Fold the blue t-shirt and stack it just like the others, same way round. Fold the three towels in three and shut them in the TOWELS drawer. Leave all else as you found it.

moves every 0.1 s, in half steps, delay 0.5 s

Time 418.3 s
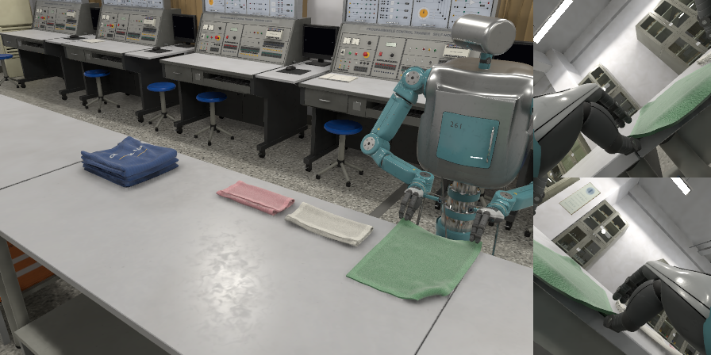C525 R614688580455562435466421449028t515509624i521550625m504556625e609667687 L658688547450561439539579547027t515492624i521451625m504449625e756676622

Rt500511500i500499500m500500499 Lt500491500
Rt501523498i499492497m500497498 Lt500491500
Rt500511500i500499500m500498500 Lt500492500
Rt500509500i500502501m500498501 Lt500492500
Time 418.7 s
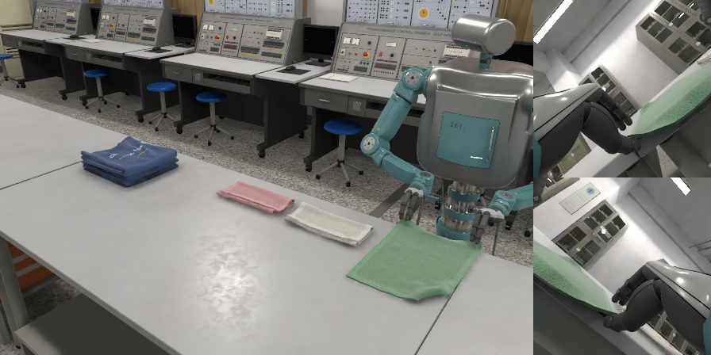C525 R614688580455562435466421449025t515509624i521547625m504551625e609667687 L658688547450561439539579547016t515485624i521454624m504453625e756676622

Rt499505501 Lt500493500
Lt499492500
Rt500508500 Lt500494499i500501500m500502499
Rt500508500 Lt501481495i499510496m501506497
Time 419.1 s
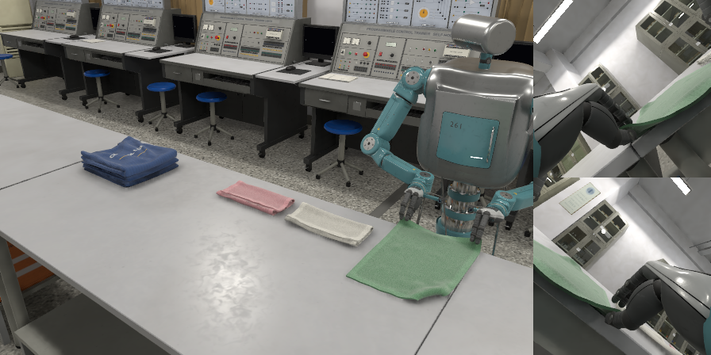C525 R614688580455562435466421449004t516525623i521542622m504547624e609667687 L658688547450561439539579548004t516473624i521455624m504453626e756676622

Rt500508500 Lt503469488i497519491m501510494
Rt500508500 Lt504463482i496524487m502512492
Rt500506498m500498499 Lt503463482
Rt501520493i499489495m501494496 Lm499511493
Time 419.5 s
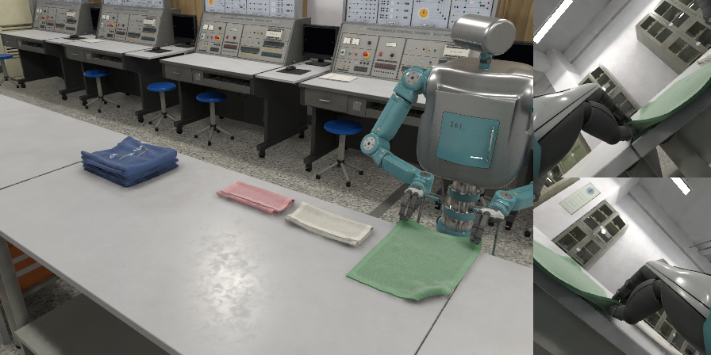C525 R614688580455562435466421449002t515530625i521547624m504547625e609667687 L658688547450561439539579548002t516470625i521452625m504452626e756676622

Rt503531486i497480490m501489494
Rt504538482i496477487m501488493 Lt504463483
Rt503537482
hold
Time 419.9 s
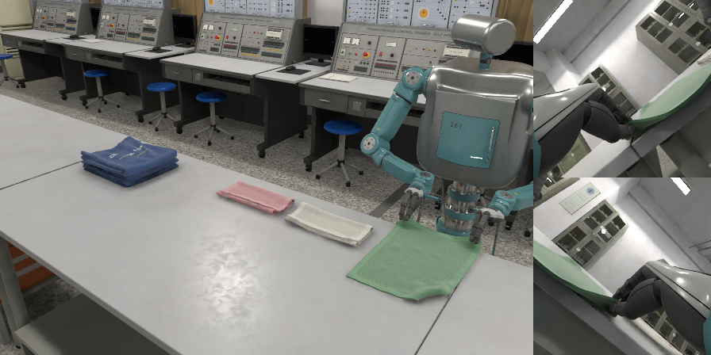C525 R614688580455562435466421449000t516533626i521549625m504548626e609667687 L658688547450561439539579548000t516468625i522453625m504454625e756676622

hold
hold
hold
Li496523487
